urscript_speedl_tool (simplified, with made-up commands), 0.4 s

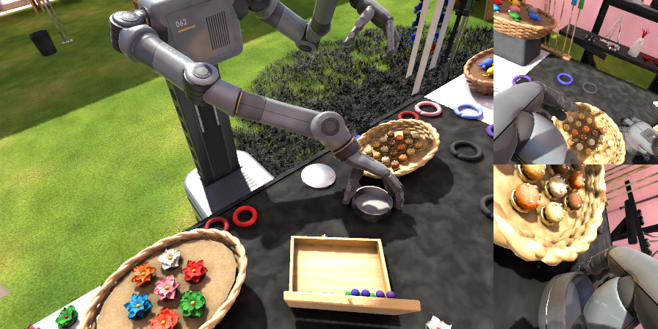R 230 641 505, -4 87 -50, 99 -4 -16, 96, tips 17 -13 122, 29 106 123, 6 107 125, -18 107 121. L 282 386 829, -41 66 -63, -90 -19 39, 96, tips 17 13 122, 29 -106 124, 6 -107 125, -18 -107 121. Camera 662, -9 68 72, 99 14 0

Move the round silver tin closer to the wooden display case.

right: speedl(in_tool([0.000, 0.000, 0.000, 0.00, 0.00, 0.00]), a=5)
right: rq_move(41)
right: set_thumb([0.000, 0.027, 0.004])
right: set_index([-0.003, -0.024, 0.003])
right: set_middle([0.000, -0.032, 0.000])
right: set_ring([0.003, -0.026, 0.000])
left: speedl(in_tool([0.000, 0.000, 0.000, 0.00, 0.00, 0.00]), a=5)
left: rq_move(0)
left: set_thumb([0.000, 0.000, 0.000])
left: set_index([0.000, 0.000, 0.000])
left: set_middle([0.000, 0.000, 0.000])
left: set_ring([0.000, 0.000, 0.000])
